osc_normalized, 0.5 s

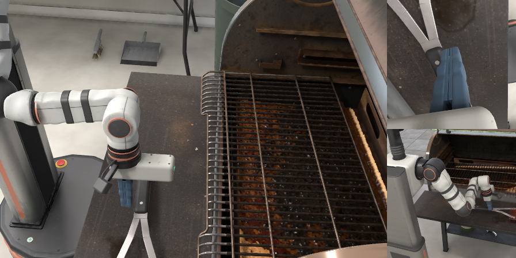R 351 -384 80, 1 -17 -99, -100 -2 0, 0. Camera 506 -912 805, -2 73 -69, 100 7 4

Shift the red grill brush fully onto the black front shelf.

[-0.014, 0.109, 0.016, -0.006, 0.009, 0.074, -0.23]
